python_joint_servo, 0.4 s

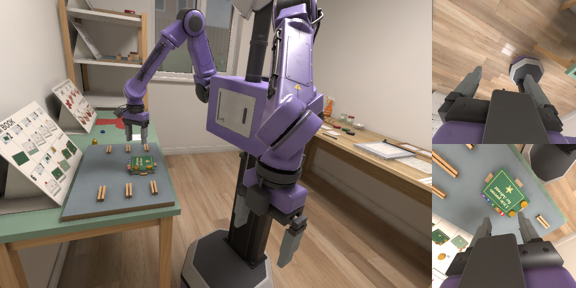R joints 160 -5 -9 128 24 -39 135, 399 -286 920, 0 0 -100, -60 80 0, 60. L joints 156 -5 -32 112 37 -61 -25, 426 418 996, 0 0 -100, 0 -100 0, 94. Torso joints 716. Base. Camera 704 587 1294, -60 -70 -38, -78 62 10
right.servo_j([2.785, -0.083, -0.157, 2.229, 0.414, -0.676, 2.353])
right.gripper.move(0.060)
left.servo_j([2.731, -0.080, -0.565, 1.948, 0.644, -1.066, -0.442])
left.gripper.move(0.094)
torso.move(0.716)
base.move(0.000, 0.000, 0.000)

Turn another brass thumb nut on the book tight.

right.servo_j([2.806, -0.036, -0.179, 2.199, 0.346, -0.724, 2.233])
